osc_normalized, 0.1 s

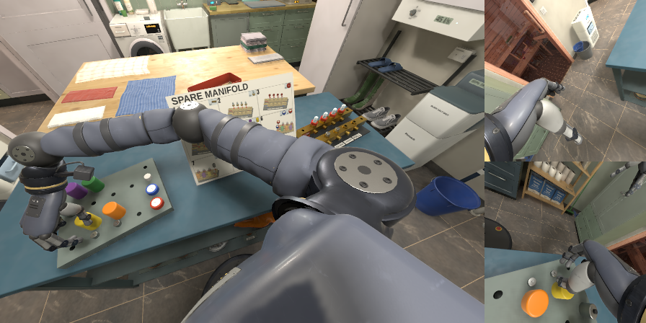R 480 161 84, 0 0 -100, -54 84 0, 25, tips 15 27 124, 24 67 125, 6 67 125, -10 40 66, -21 39 60. L 297 558 239, 0 0 -100, -88 -48 0, 96, tips 15 12 123, 21 -106 124, 4 -106 125, -12 -107 122, -28 -104 102. Base. Head -45 52. Camera 102 -53 525, 43 -43 -79, -71 -70 0

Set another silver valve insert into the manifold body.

[-0.001, 0.001, -0.059, -0.002, 0.002, -0.022, 0.47, 0.000, 0.000, 0.000, 0.000, 0.000, 0.000, 0.000, 0.000, 0.000, 0.000, 0.000, 0.000, 0.000, 0.000, 0.000, 0.000, 0.000, 0.000, 0.000, 0.000, 0.000, -1.00, 0.000, 0.000, 0.000, 0.000, 0.000, 0.000, 0.000, 0.000, 0.000, 0.000, 0.000, 0.000, 0.000, 0.000, 0.000, 0.000, 0.000, 0.000, 0.000, 0.000]
